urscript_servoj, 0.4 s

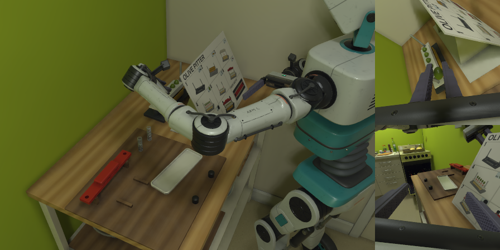R joints 6 1 -29 122 74 -78 143, 274 145 156, -16 97 -16, 97 13 -21, 128. L joints 111 91 -107 85 -43 69 -103, 481 430 202, 46 -65 -61, -87 -19 -45, 21. Torso joints 378. Base. Camera -406 949 885, 63 -44 -64, -56 -83 2
servoj([0.1082, 0.0191, -0.5053, 2.1243, 1.2921, -1.3668, 2.4906]) # right
rq_move(0) # right
servoj([1.9287, 1.5798, -1.8706, 1.4897, -0.7480, 1.2026, -1.7898]) # left
rq_move(214) # left
set_torso([0.378])
set_base([0.000, 0.000, 0.0000])

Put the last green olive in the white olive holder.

servoj([0.1091, 0.0190, -0.5051, 2.1235, 1.2931, -1.3673, 2.4907]) # right
servoj([1.9130, 1.3532, -2.0102, 1.1776, -0.3084, 1.2345, -1.7251]) # left
rq_move(217) # left
set_base([0.000, 0.000, -0.0002])
